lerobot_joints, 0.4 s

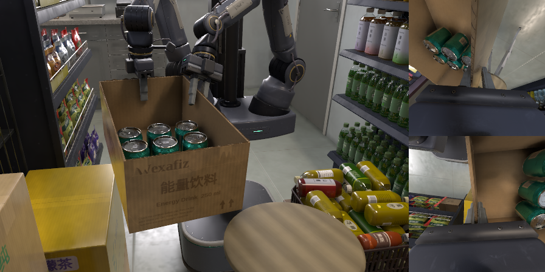R joints 50 -7 33 110 -18 73 67, 310 -354 472, -5 -2 -100, 98 20 -6, 4. L joints -71 43 -19 87 -25 40 89, 422 -207 482, 52 -23 -82, -21 90 -38, 22. Torso joints 374. Camera 1324 -333 793, -90 15 -41, 16 99 0
{"right_j1.pos": 49.5, "right_j2.pos": -7.3, "right_j3.pos": 32.7, "right_j4.pos": 110.5, "right_j5.pos": -18.1, "right_j6.pos": 73.1, "right_j7.pos": 66.9, "right_grip.pos": 4, "left_j1.pos": -70.8, "left_j2.pos": 42.9, "left_j3.pos": -18.7, "left_j4.pos": 87.1, "left_j5.pos": -24.8, "left_j6.pos": 40.4, "left_j7.pos": 88.7, "left_grip.pos": 20, "t1.pos": 374.0}

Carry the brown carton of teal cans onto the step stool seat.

{"right_j1.pos": 40.2, "right_j2.pos": 5.4, "right_j3.pos": 42.7, "right_j4.pos": 99.4, "right_j5.pos": -25.1, "right_j6.pos": 77.4, "right_j7.pos": 79.3, "right_grip.pos": 0, "left_j1.pos": -62.6, "left_j2.pos": 37.3, "left_j3.pos": -20.1, "left_j4.pos": 87.1, "left_j5.pos": -24.0, "left_j6.pos": 38.8, "left_j7.pos": 83.1, "left_grip.pos": 0, "t1.pos": 374.7}
